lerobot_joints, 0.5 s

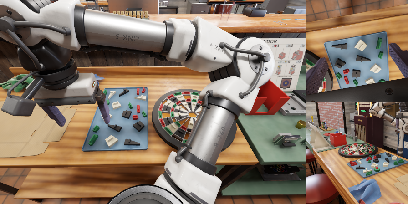R joints 49 116 -52 126 -46 101 -85, 486 131 260, 0 0 -100, 7 100 0, 103. Torso joints 590. Base. Camera 251 -12 526, 71 -10 -69, -14 -99 0
{"j1.pos": 48.7, "j2.pos": 116.3, "j3.pos": -51.6, "j4.pos": 125.8, "j5.pos": -45.5, "j6.pos": 101.2, "j7.pos": -85.1, "grip.pos": 94, "t1.pos": 590.3, "forward.pos": 0.0, "left.pos": 0.0, "turn_left.pos": 0.0}

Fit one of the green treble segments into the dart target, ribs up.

{"j1.pos": 40.4, "j2.pos": 110.5, "j3.pos": -73.1, "j4.pos": 123.4, "j5.pos": -63.7, "j6.pos": 91.6, "j7.pos": -75.7, "grip.pos": 18, "t1.pos": 590.3, "forward.pos": 0.0, "left.pos": 0.0, "turn_left.pos": 0.0}
